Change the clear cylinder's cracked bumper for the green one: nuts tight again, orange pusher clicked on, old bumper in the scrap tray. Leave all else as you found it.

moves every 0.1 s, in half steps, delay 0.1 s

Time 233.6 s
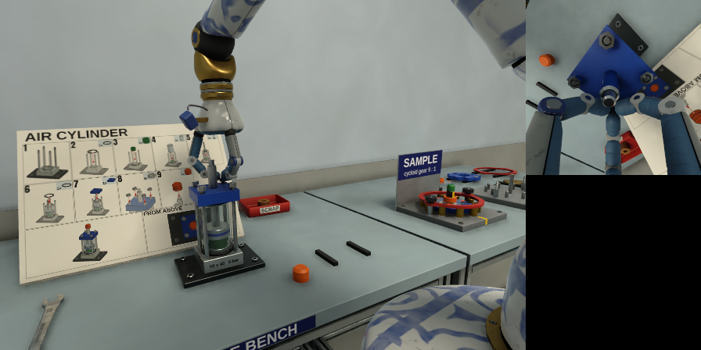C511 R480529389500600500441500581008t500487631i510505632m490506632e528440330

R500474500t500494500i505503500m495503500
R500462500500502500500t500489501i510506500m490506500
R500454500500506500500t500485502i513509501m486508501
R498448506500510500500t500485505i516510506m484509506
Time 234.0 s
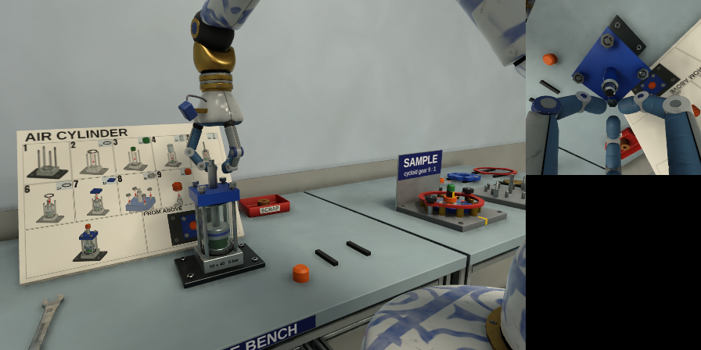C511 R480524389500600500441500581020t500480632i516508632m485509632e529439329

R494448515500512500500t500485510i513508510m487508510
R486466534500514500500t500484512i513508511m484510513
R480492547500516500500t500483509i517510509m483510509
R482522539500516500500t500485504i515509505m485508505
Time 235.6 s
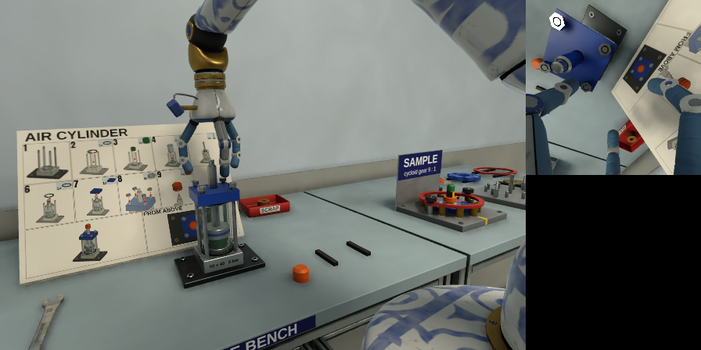C511 R476524399500600500459500591096t500444647i549528647m452528647e524445335

R498518503
R494512508
R490506508
R485502504
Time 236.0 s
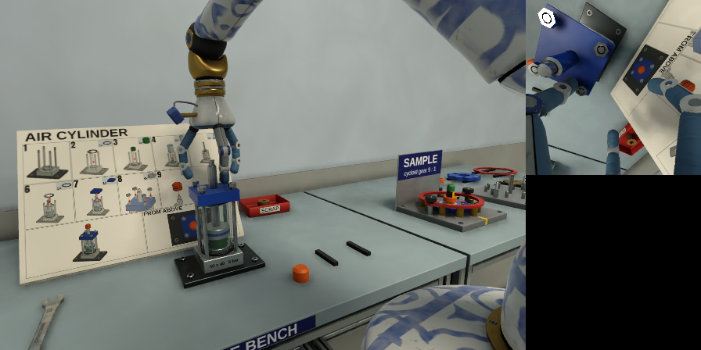C511 R475527399500600500459500591097t500441646i549528647m452528647e523446336

R482500505t500504500
R483500510t500505500
R487500518t500506500
R494500523t500506500
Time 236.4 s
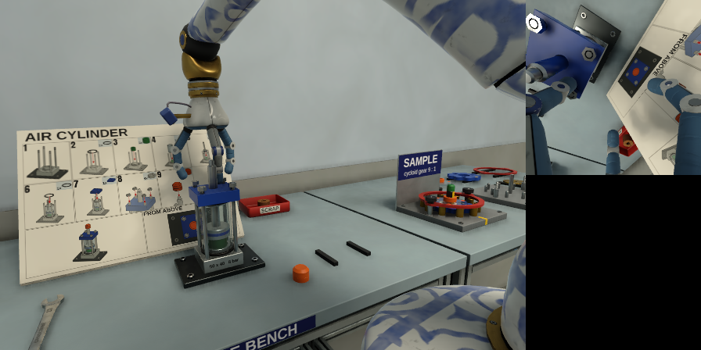C511 R472527401500600500459500591098t500441646i549528647m452528647e521448337

R503500524500498500500t500507501
R514498522
R524498512t500501500
R524500500t500498500
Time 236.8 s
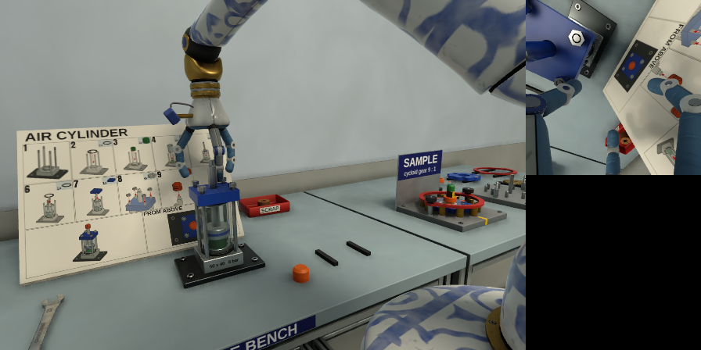C511 R473527405500600500458500591093t500448647i549528647m452528647e521451341

R519500491t500497500
R515498486t500495500
R511498481t500493500
R503498478t500491500
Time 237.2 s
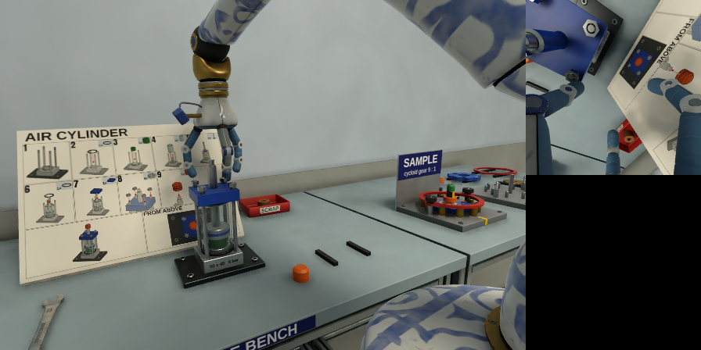C511 R477527404500600500458500591091t500450647i549528647m452528647e523448339

R493500478t500491499
R484500481t500491499
R479498485
R479500495
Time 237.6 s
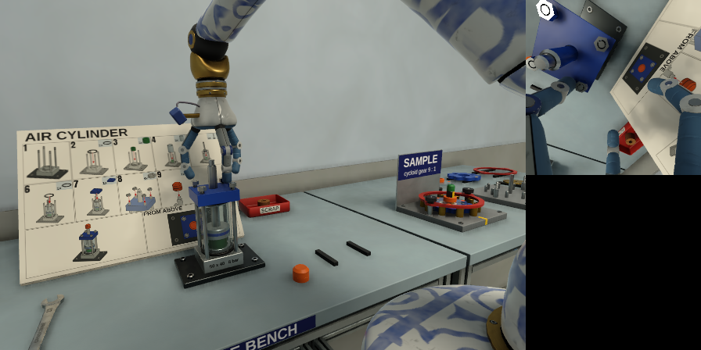C511 R475527400500600500458500591099t500439646i549528647m452528647e523446337

R482500505t500502500
R486500510t500504501
R489500516t500505501
R492500521t500507501
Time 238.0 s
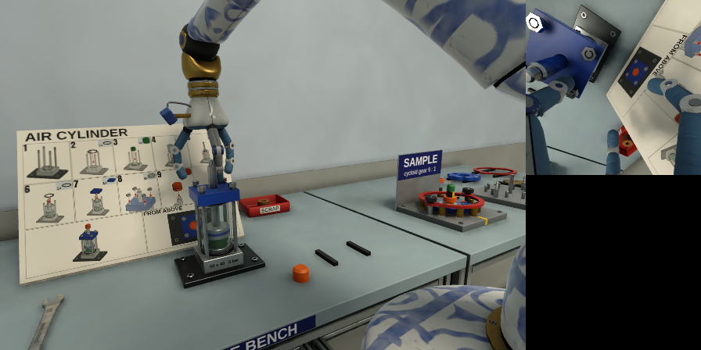C511 R472527401500600500458500591100t500438646i549528647m452528647e521449338

R504500525t500508501
R517500521t500506500
R525500513
R527500504
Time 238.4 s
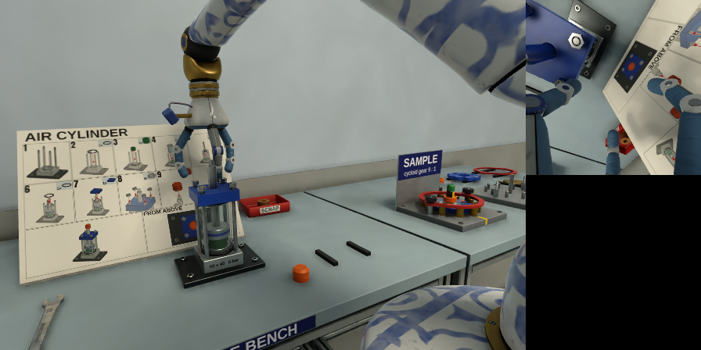C511 R473527405500600500459500591094t500447647i549528647m452528647e520451340

R520498492t500498500
R516498484t500497500
R508500481t500494500
R500500478t500492500
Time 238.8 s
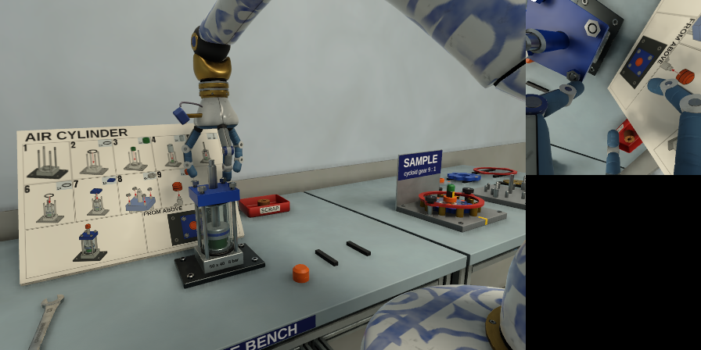C511 R477527404500600500458500591092t500450647i549528647m452528647e523448339

R493500478t500492500
R485498480t500491500
R477498484t500493499
R477500494
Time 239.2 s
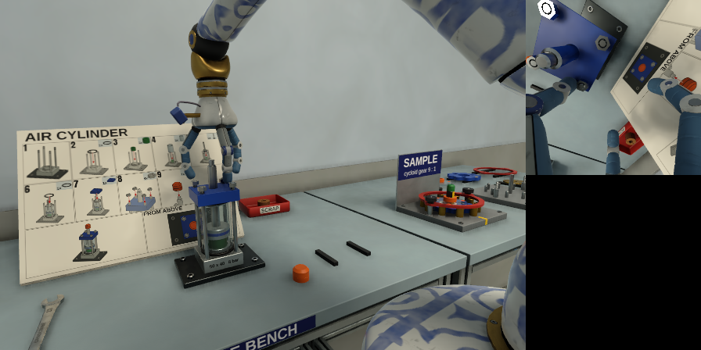C511 R475527400500600500457500590098t500440647i549528647m452528647e524446337

R482500505t500501500
R485500511t500503500
R489500516t500505501
R492500521t500506501
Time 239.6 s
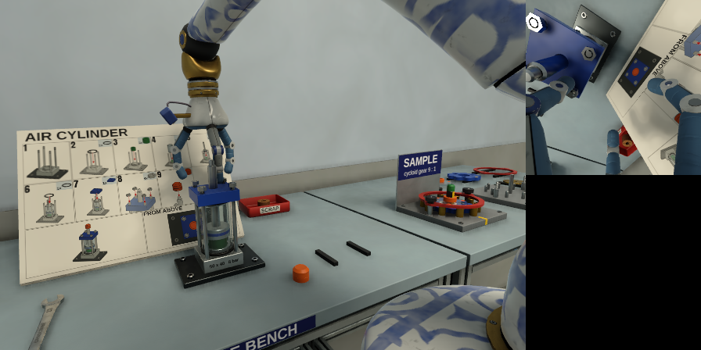C511 R471527401500600500458500591099t500438646i549528647m452528647e521449338

R506502523t500508501
R514500522t500505500
R525500513
R528500502e509486491
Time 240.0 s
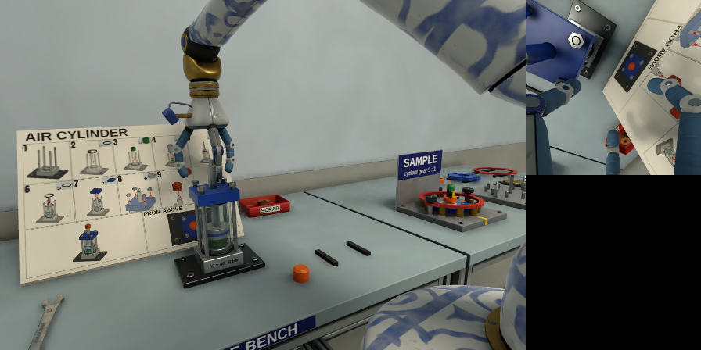C511 R472527405500600500459500591094t500447647i549528647m452528647e520451341

R521500490t500498500e509484484
R513498485t500497500e509484484
R508500481500500500500t500493500e508486486
R503500478t500491500
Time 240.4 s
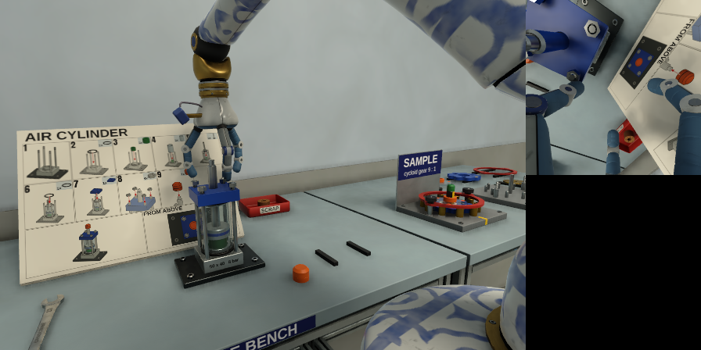C511 R477527404500600500458500591091t500450647i548528647m452528647e522448339

R494500474t500491500
R487498474t500491500
R487498481t500495500
Rt500499500
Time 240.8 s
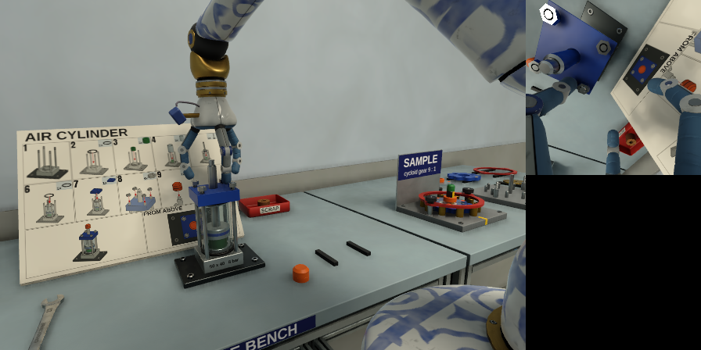C511 R475527399500600500458500591098t500440647i549528647m452528647e523446335

Rt500503500
Rt500504500
hold
R492500504
R484500509
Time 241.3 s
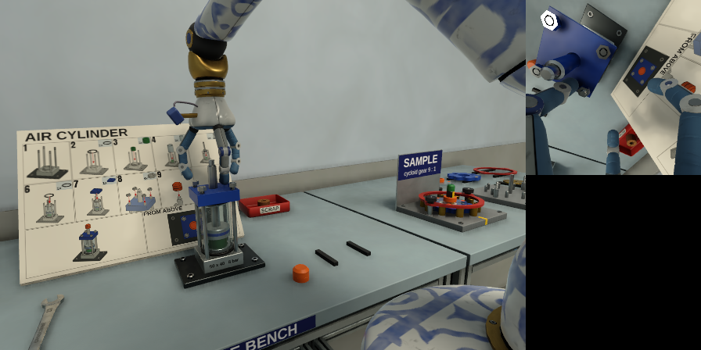C511 R475527399500600500458500591096t500443647i548528647m452528647e523446335

R482500512
R485500514
R489500519t500505500
R494500523t500506500
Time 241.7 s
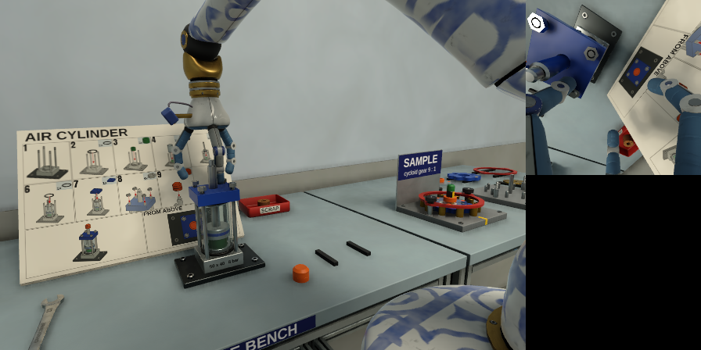C511 R472527401500600500458500591099t500439647i548528647m452528647e520449338

R504500525t500507500
R514500522t500506500
R524500512
R524498500t500499500
